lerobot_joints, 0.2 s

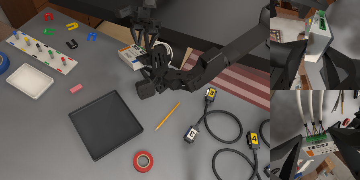R joints 66 23 105 -46 36 139, 339 -62 112, 54 17 -82, 49 73 48, 59. L joints 38 55 58 72 68 -20, 430 -41 136, -35 -84 -42, 23 35 -91, 29. Camera 857 100 689, -50 -17 -85, -38 92 4
{"right_j1.pos": 65.7, "right_j2.pos": 23.0, "right_j3.pos": 104.8, "right_j4.pos": -45.7, "right_j5.pos": 36.4, "right_j6.pos": 138.9, "right_grip.pos": 90, "left_j1.pos": 37.7, "left_j2.pos": 54.5, "left_j3.pos": 57.9, "left_j4.pos": 71.5, "left_j5.pos": 67.6, "left_j6.pos": -19.8, "left_grip.pos": 45}

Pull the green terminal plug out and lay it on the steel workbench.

{"right_j1.pos": 63.4, "right_j2.pos": 22.4, "right_j3.pos": 104.5, "right_j4.pos": -39.6, "right_j5.pos": 35.1, "right_j6.pos": 135.4, "right_grip.pos": 90, "left_j1.pos": 37.6, "left_j2.pos": 54.5, "left_j3.pos": 58.0, "left_j4.pos": 71.5, "left_j5.pos": 67.6, "left_j6.pos": -19.8, "left_grip.pos": 29}
